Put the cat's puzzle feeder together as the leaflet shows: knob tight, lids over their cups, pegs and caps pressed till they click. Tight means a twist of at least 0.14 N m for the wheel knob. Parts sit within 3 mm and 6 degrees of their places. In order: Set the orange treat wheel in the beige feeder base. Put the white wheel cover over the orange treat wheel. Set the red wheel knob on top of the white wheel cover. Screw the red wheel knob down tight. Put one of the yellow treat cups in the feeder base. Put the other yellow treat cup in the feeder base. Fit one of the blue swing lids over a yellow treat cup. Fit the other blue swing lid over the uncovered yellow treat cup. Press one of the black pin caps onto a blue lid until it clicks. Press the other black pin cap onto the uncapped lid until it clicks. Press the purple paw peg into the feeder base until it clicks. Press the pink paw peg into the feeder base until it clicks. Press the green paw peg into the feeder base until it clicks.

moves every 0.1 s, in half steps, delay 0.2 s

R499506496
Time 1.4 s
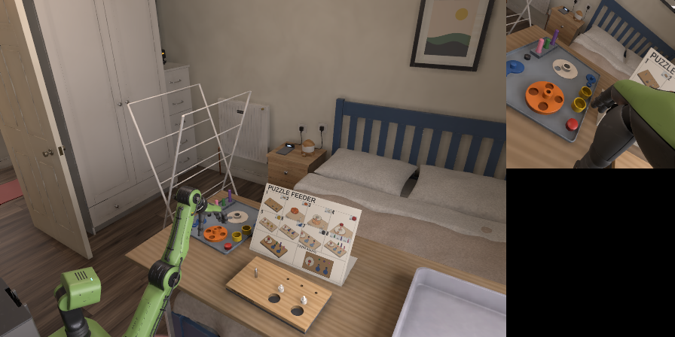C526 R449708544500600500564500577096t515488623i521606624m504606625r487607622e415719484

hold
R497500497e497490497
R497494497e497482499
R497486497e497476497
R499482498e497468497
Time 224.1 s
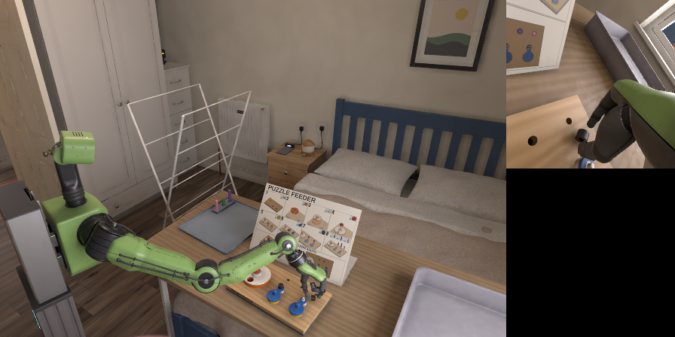C526 R545737479497598478599500486014t515526625i515567625m506544574r490540566e453709473

R500504500
hold
Rt500506500i500496500
Ri500495500
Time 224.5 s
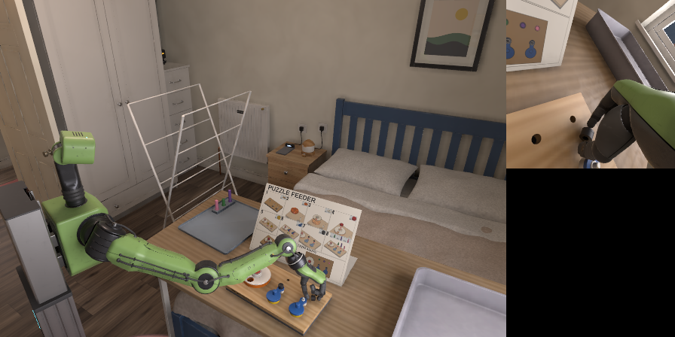C526 R545739479497597478599500486014t515526625i515567625m506544574r490540566e453710473

Rt500506500i500494500
Rt500505500i501494500
Rt500505500i501494500
Rt500503499i500496499
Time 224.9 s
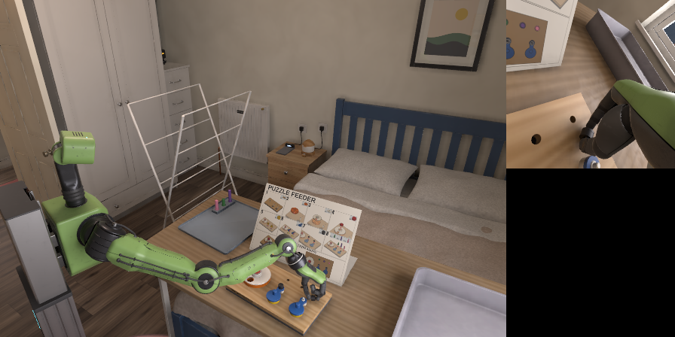C526 R545739479497597478599500486005t515532625i515561626m506543574r490540566e453710473

Rt501506498i501494498m500500497r500500498
Rr500500497
Rt501508498i501493498m500500497r500500497
Rm500500497r500500497
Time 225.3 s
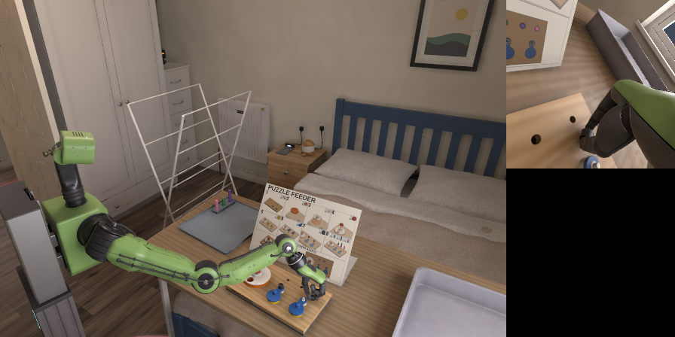C526 R545739479497597478599500486002t515534624i516559626m506544573r490540565e453710473

Rm500500497r500500497
hold
Rm500500497r500501498
hold
R499498503498496501500
R497494503494492502500
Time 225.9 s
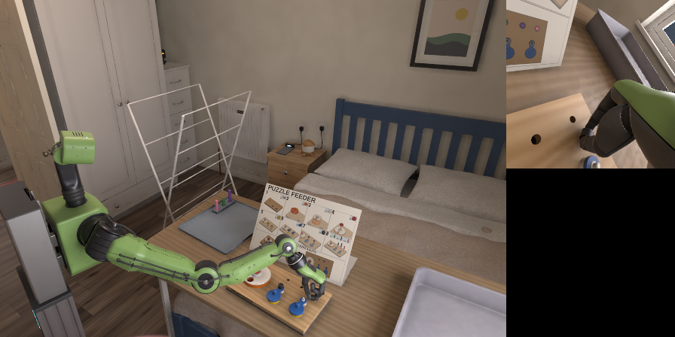C526 R545739479497597478599500486002t515534624i516559626m507544568r490540560e453710473

R496494506490486501500
R496500508487480500500
R495504510483476500500
R491504512481472500500
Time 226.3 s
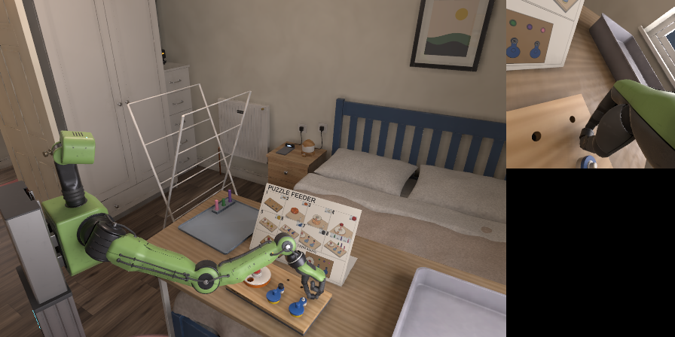C526 R544738480498596474600500492002t515534624i516559626m507544567r490541560e453710473

R492504513480472498500
R492504513480472498500
R492504513480472497500
R490504514480472497500
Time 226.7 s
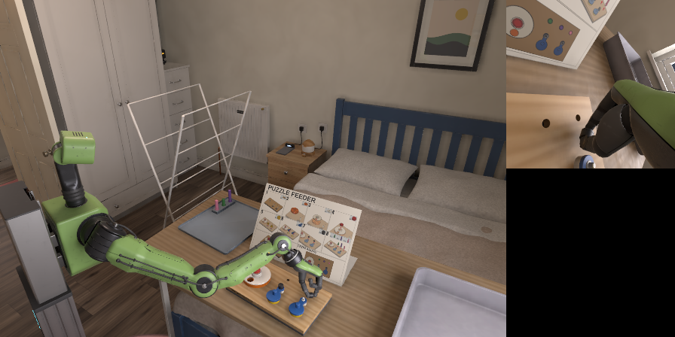C526 R543738482505592461599500512002t515534624i516559626m507544567r490541560e451714472

R490506514479472495500
R492506513480474492500
R491504512480474492500
R491504512482476491500
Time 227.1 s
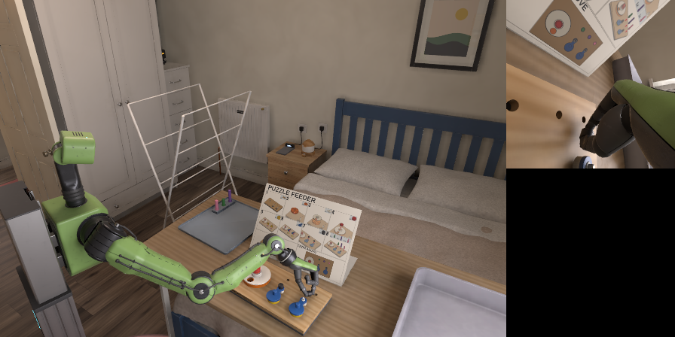C526 R541738484518584449594500533002t515534624i516559626m507544567r490541560e448720470

R494504508485480493500
R496506506487484494500
R498508507492488494500
R498510505495492498500
